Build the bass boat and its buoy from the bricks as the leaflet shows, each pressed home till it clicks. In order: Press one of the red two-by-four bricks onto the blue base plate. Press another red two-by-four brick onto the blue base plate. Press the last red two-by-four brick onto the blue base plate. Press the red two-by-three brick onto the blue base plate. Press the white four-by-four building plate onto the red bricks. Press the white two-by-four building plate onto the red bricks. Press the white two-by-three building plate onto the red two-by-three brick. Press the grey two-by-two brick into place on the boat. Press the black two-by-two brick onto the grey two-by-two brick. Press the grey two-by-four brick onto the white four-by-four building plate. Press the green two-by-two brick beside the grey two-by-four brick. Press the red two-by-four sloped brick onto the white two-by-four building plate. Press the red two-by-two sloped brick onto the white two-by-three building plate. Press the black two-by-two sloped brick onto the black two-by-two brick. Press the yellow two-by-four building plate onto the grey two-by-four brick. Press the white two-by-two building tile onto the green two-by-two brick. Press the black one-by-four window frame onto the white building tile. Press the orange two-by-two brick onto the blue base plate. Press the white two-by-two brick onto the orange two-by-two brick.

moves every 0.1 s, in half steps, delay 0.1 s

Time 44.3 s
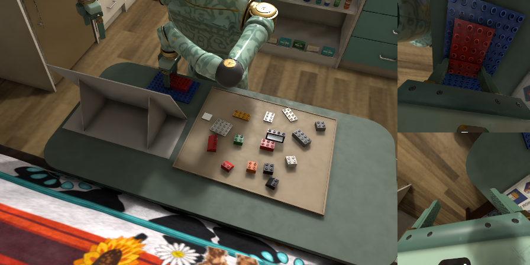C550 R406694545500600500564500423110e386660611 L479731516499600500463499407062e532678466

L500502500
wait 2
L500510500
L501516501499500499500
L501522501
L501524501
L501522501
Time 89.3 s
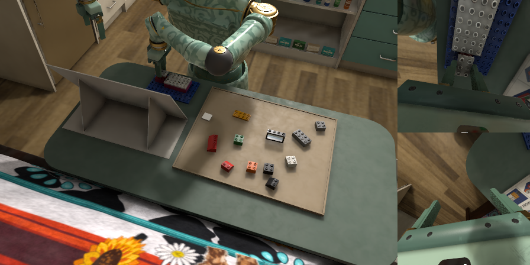C550 R406694545500600500564500423110e386660611 L470724520500600500462500407031e523669471

L499510501499500501500
L499514501
L501514501
L503510500
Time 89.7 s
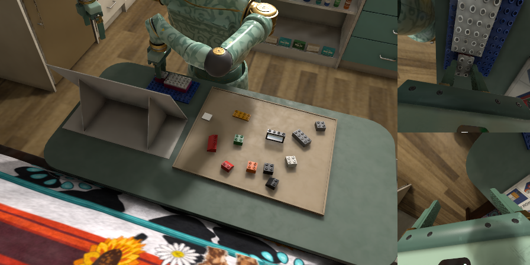C550 R406694545500600500564500423110e386660611 L469727520499600500462499407031e522671471

L503504500
L501504501
L500506500
hold
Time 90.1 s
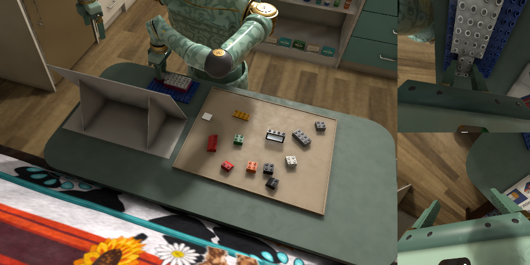C550 R406694546500600500564500423110e386660611 L470728520499600499462499407031e523672471

hold
L500502500
L501500499500498500500
L501502499
L500504500
hold
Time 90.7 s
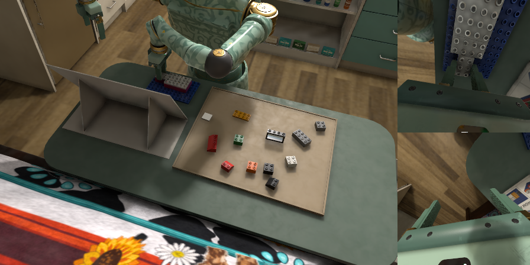C550 R406694545500600500564500423110e386660611 L470728520499600499463499407031e523672471

hold
L500508500
L500514500499500499500e499516501
L500518500
L500520500
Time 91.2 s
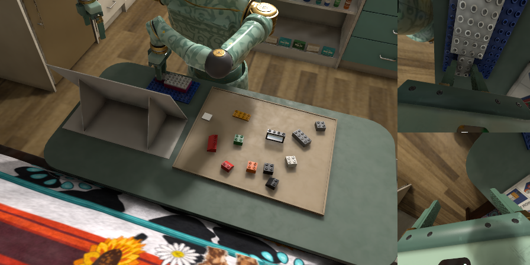C550 R406694546500600500564500423110e386660611 L470729520500600499463499407031e522673471

hold
hold
L500510500
L500502500
hold
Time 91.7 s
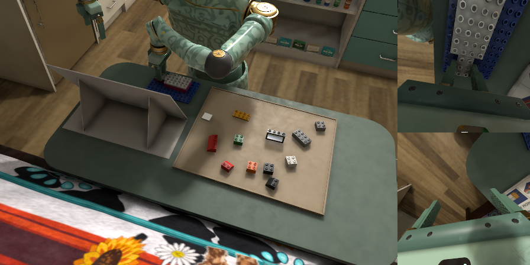C550 R406694546500600500564500423110e386660611 L470729520499600499463499407031e523673471

L501500501
hold
hold
L500500500500500500511
hold
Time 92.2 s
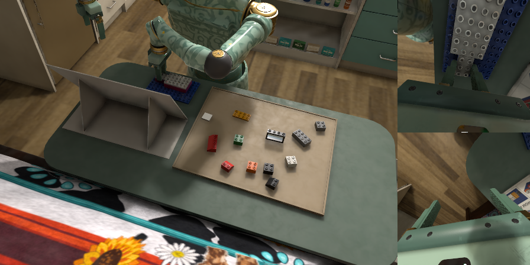C550 R406694545500600500564500423110e386660611 L469729520499600499463499407031e523673471

hold
hold
L503496500
L508476494
L518456484500498500506
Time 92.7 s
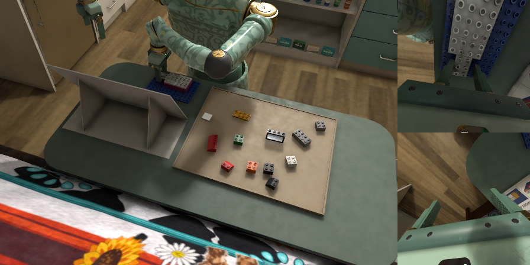C550 R406694545500600500564500423110e386660611 L470728520499600499463499407042e523671471

L542454465500496500500
L564462445500494500500e574476460
L578476436501494499500e590492459
L582490435500494497500
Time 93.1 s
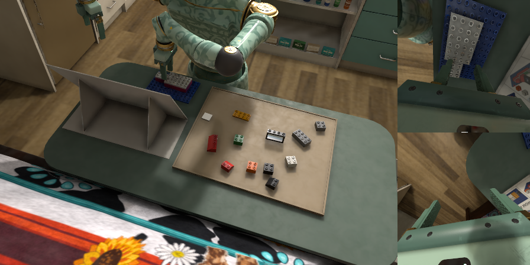C550 R406694545500600500564500423110e386660611 L480719511499600499466498406048e538666463

L587496436500494497500
L587500439501494499500
L588500440501494499500
L591500440499492499500e619514495
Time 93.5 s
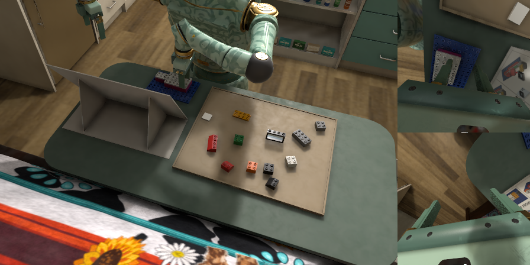C550 R406694545500600500564500423110e386660611 L498718497499600499470499404048e563667458

L591500443499492499500
L592502447501494499500
L594502449501494499500
L595502450500494497500
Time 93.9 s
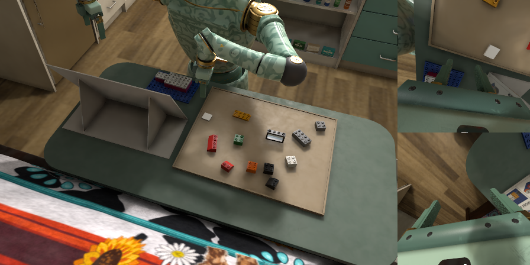C550 R406694545500600500564500423110e386660611 L518719484499600499475499403048e590670461

L597502454500494497500
L597500457500494500500
L598500456500494500500
L600502460500494497500
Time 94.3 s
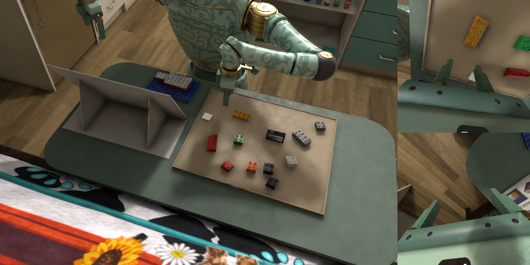C550 R406694545500600500564500423110e386660611 L539719474498600499480499402048e614671474

L600502463500494497500
L601502464501494499500
L604502467500494500500
L606500468499494499500
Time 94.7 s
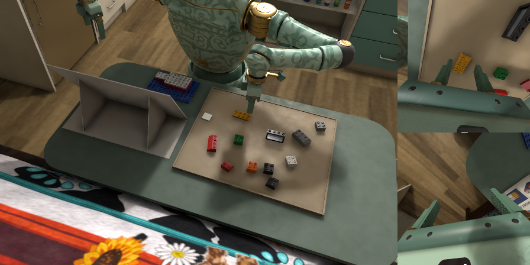C550 R406694545500600500564500423110e386660611 L561719466499600500484500401048e631671491

L606500471499492499500
L606502474501492499500
L604502478501494499500e531502572
L606502480499494499500e522510563
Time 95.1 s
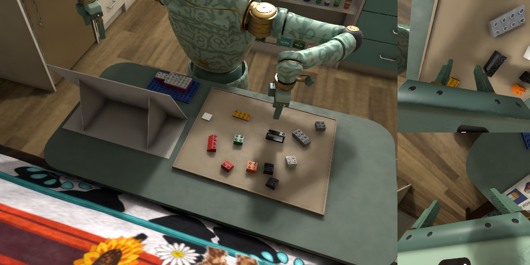C550 R406694545500600500564500423110e386660611 L583719460499600500489500401048e640670508

L607502481499494499500
L606502485499494499500
L603506488500494497500
L595512488501494499500e508512535
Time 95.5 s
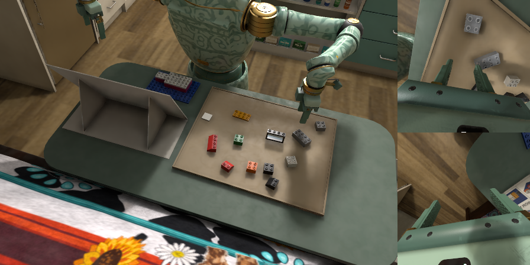C550 R406694546500600500564500423110e386660611 L607720457499600500494499400048e643671520

L573518493500494500500e505516524
L548522496499494499500e502512513
L524514498
L508504500
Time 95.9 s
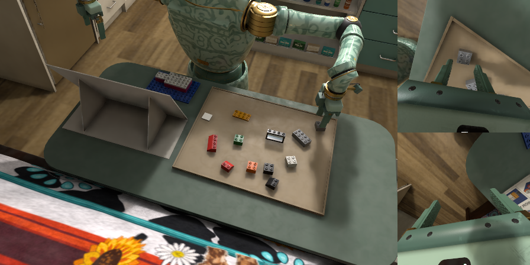C550 R406694546500600500564500423110e386660611 L620724456499600500498500400048e644674524

hold
hold
L500510500
L501522501
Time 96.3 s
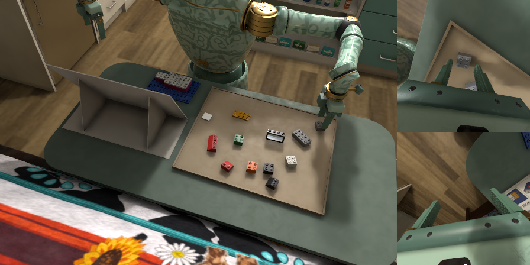C550 R406694545500600500564500423110e386660611 L621724456500600500498500400048e644674524

L501526501
L501526501
L500520500
L500514500
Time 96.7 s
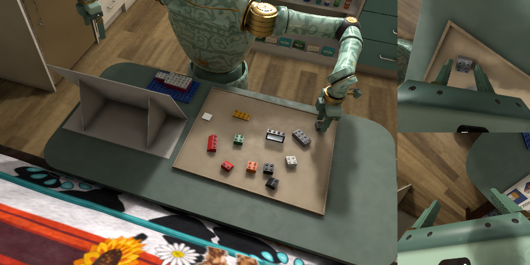C550 R406694545500600500564500423110e386660611 L621730456500600500498500400048e644675524

hold
hold
hold
L500500503500500500460
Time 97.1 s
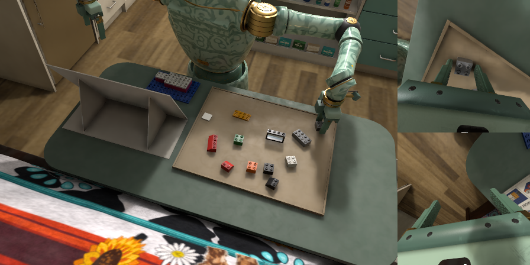C550 R406694545500600500564500423110e386660611 L621731456500600500498500400048e644675524

L500500503500500500460
L500498500500500500467
hold
hold
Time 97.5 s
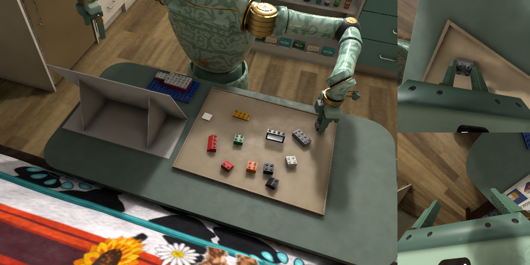C550 R406694545500600500564500423110e386660611 L621731456500600500498500400030e644675524

hold
L493474502500502500500e500500500
L480448500500506500500e498492490
L450440499500508500500e495484473
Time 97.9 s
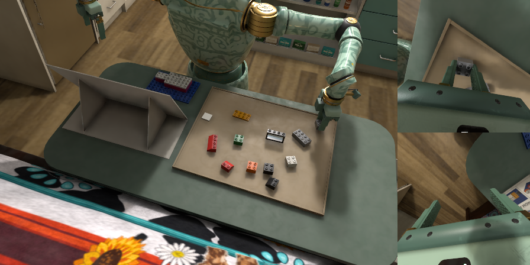C550 R406694545500600500564500423110e386660611 L619726456500600499496499400030e644674524

L421448499501508501500e492480459
L401466499500506500500e486482445
L394484503501506499500e485488441
L391492509501508501500e480496437
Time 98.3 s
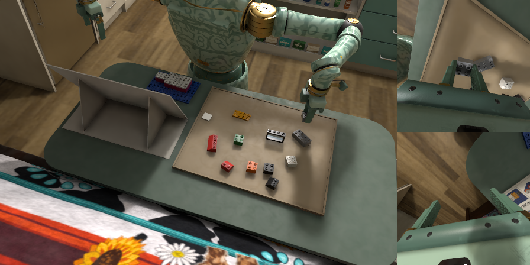C550 R406694545500600500564500423110e386660611 L599718455501600500491500400030e642671513

L391496515500508503500
L391498518500508500500
L393498522500508500500
L396498527501508501500
